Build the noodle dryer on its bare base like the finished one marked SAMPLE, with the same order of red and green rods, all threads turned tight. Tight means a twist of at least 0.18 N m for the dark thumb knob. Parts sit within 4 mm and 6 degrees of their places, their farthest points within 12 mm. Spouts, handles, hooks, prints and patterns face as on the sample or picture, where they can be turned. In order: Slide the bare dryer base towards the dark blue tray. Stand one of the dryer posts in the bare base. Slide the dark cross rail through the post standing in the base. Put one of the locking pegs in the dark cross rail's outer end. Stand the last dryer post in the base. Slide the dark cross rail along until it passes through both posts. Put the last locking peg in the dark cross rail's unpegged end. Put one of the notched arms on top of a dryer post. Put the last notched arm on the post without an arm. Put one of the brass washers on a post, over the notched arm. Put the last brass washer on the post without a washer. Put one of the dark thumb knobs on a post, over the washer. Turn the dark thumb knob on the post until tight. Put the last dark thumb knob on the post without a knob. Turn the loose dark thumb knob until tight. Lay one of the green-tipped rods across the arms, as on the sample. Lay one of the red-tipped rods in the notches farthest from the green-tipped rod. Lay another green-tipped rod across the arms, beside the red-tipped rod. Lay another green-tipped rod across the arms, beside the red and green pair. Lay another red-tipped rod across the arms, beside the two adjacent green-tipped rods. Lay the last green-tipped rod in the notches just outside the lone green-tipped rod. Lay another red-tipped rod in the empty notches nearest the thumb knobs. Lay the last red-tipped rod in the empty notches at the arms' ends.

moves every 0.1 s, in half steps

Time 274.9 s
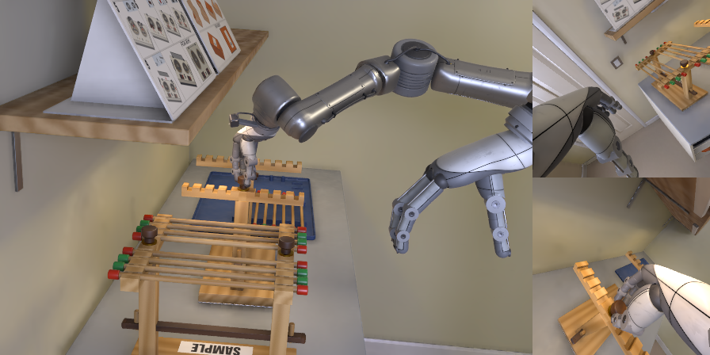C518 R494613587500600500463500593022t516532634i526570635m506570635r489565632e585547602 L560575424500600500600500493103t509510633i525388635m506387635r489387631e646566372

Rt500511497i498493498m500496499
R503498502500494500500t500505499i499496499m500498499
R503498502500488500500t500500499i501500500m500500499
R505498504500462500500t500499500i501500500m500501500r500501500
R503498502499430502500i500501500e522482571
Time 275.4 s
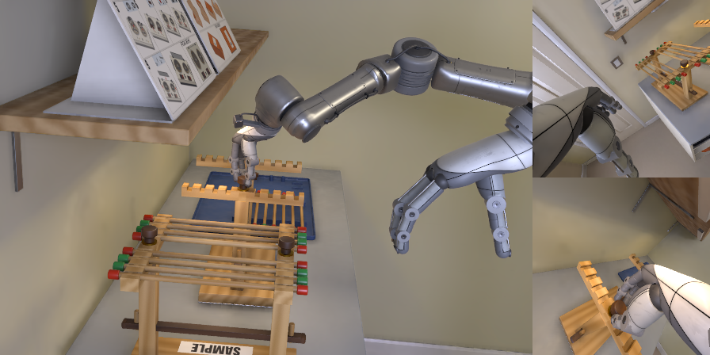C518 R494613587500600501451500587024t515531634i526571636m506571635r489565632e586546606 L560575424500600500600500493103t509510633i525388635m506387635r489387631e646566372

R504498505497408500500t500499500m500501500r500502500
R506498505498398499500t500499500i500502500m500502500r500502500e537492589
R505498504498396499500t500497500i500503500m500503500r500504500e536500579
R504498501497396500500r500503500
R503498500497400500500r500503500e525510548
